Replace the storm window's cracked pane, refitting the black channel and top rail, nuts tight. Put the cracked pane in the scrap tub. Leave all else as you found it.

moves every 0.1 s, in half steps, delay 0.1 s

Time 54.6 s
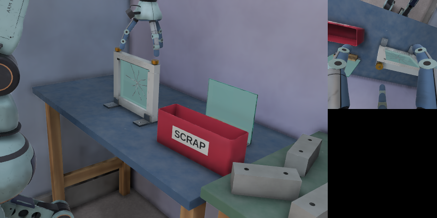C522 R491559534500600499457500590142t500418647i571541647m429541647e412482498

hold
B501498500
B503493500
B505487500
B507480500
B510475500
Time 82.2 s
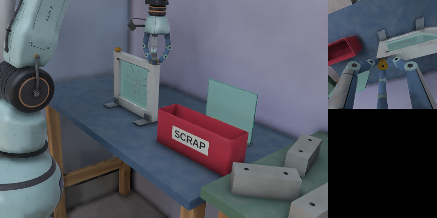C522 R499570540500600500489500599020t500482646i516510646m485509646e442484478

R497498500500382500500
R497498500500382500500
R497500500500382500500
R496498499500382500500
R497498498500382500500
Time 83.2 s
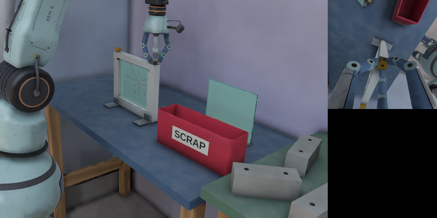C522 R498570541500600500419500442021t500482647i517509646m486509646e442484478

hold
hold
R500498497500502500500t500506498i493495497m507497497
R500502497500512500500t500501500i499500500m500499500
R500500497500552500500t500498500i502501500m498501500
R501500498499594502500t500496500i504502500m497502500
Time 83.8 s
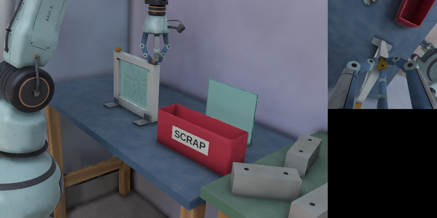C522 R498570541500600500414500449023t500480647i518509647m484510647e442484478

R501502498499614502500t500495499i505503499m495504499
R500502500500618500500t500495499i503503500m494503499
R500500500500620500500t500497500i501502500m496502500
R500500500499618502500t500499500m498500500
R500500500500620503500
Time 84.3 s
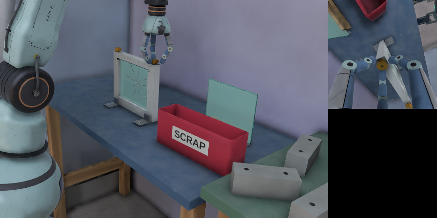C522 R498570540500600500414500551035t500474647i522513646m478513646e442484478

R500500500500618500500
R500500500500616500500
R500500500500618500500
R500500500502618501500
R500500500502618501500
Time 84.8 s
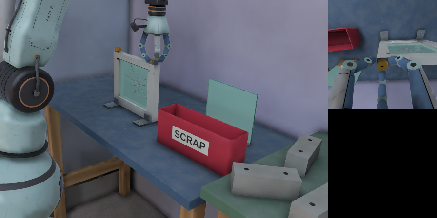C522 R498570540500600500508500600035t500475647i522513646m478513646e442484478

R500500500499620502500
R500500500499620502500
R500500500500618500500
R500500500500618500500
R500500500502616501500
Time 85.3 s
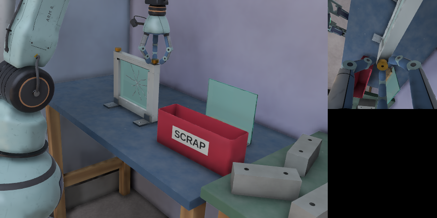C522 R498570540500600500594500535035t500475647i522513646m478513646e442484478

R500500500502616501500
R500500500500618500500
R500500500500618500500
R500500500500618500500
R498500499500618500500
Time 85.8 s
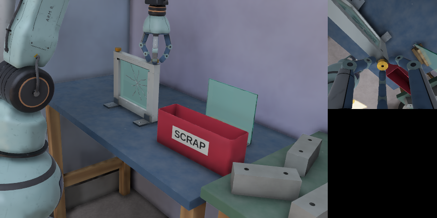C522 R498570540500600500573500432035t500475647i522513646m478513646e442484478

R500500500500618500500
R500500500500616500500t500505500i496498500m504498500
R500500500502618501500
R500500500502608501500t500505500i496498500
R500500500500566500500t500505500i496498500m504498500
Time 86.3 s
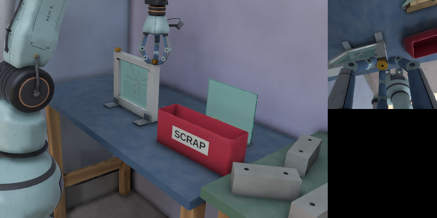C522 R498570540500600500471500404028t500479647i519511646m481511646e442484478

R500500500500512500500t500505500i496498500m504498500
R500500500500452500500t500499500i496498500
R500500500498404499500t500499499i501500500m501499500
R498500499498384499500t500506498i496496498m505498498
R500500500500384500500t500511496i490493495m510495495
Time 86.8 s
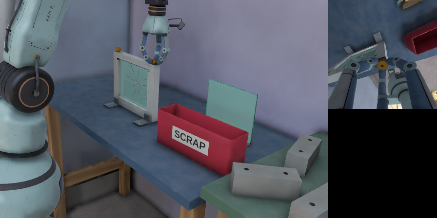C522 R498570540500600500502500400024t500479647i517511647m483509647e442484478

R500500500500384500500t500513495i486490492m514493493
R500500500500382500500i486491492
R500500500500382500500
R500500500500380500500
R500500500500380500500
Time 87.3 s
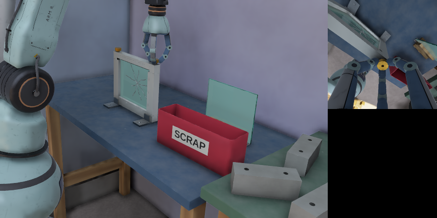C522 R498570540500600500590500457020t500482646i515511646m484509646e442484478

R500500500500384500500
R500500500501380498500
R500500500501382498500
R499500502498384499500
R499500502498384499500
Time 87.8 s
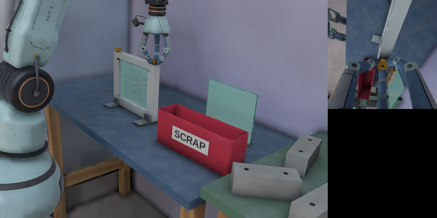C522 R498570540500600500578500562020t500482646i515511646m484508646e442484478

R500500500500382500500
R498500499500382500500
R497500500500382500500
R497500500500382500500
R498500499500384500500i489490493m514495493
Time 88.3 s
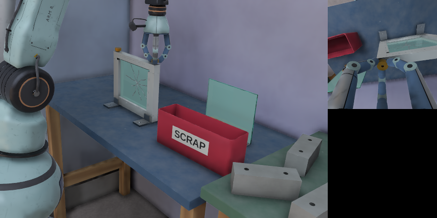C522 R498570540500600500478500597020t500482646i515511646m484508646e442484478

R498500499500382500500
R497500500500384500500
R497500500501380498500
R498498499501384498500
R498498499498384499500
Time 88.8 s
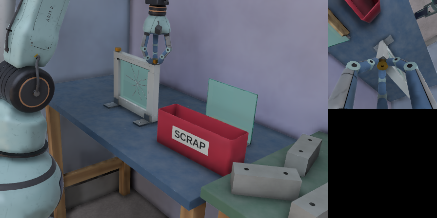C522 R498570541500600500402500522020t500482646i515510646m484509646e442484478

R498498499498384499500
R498494499500390500500
R498494499500430500500t500512495i488492494
R498496499500476500500
hold
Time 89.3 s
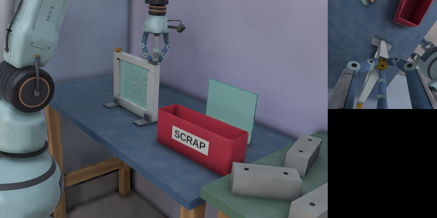C522 R498570541500600500419500441020t500482647i516510646m485509646e442484478

hold
R501498498500504500500t500509496i490494495m510496495
R501502498500514500500t500503499i497498499m503499499
R501502498500554500500t500499500i501500500m499500500
R501500498500596500500t500496500i503502500m497501500
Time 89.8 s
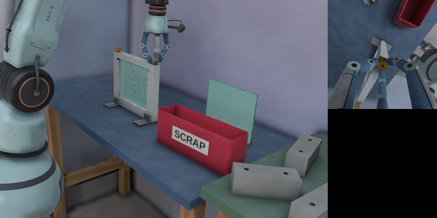C522 R498570541500600500414500448021t500481647i516510647m484509646e442484478

R501500498500614500500t500495500i504503500m496502500
R500500500500616500500t500494500i505503500m495503500
R500500500500618500500t500496500i503501500m495502500
R500500500500618500500i502500500m497501500
R500500500502618501500m499500500
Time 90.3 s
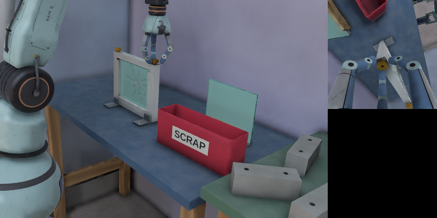C522 R498570540500600500414500551034t500475647i521513647m478512646e442484478

R500500500502618501500
R500500500499618502500
R500500500499616502500
R500500500500618500500
R500500500500620500500
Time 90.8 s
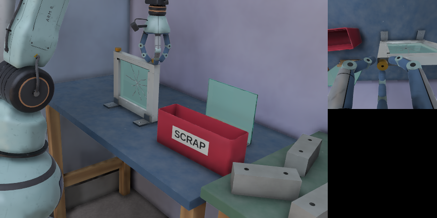C522 R498570540500600500508500600035t500474647i522512647m478512646e442484478

R500500500502618501500
R500500500502618501500
R500500500500618500500
R500500500500616500500
R500500500502618501500
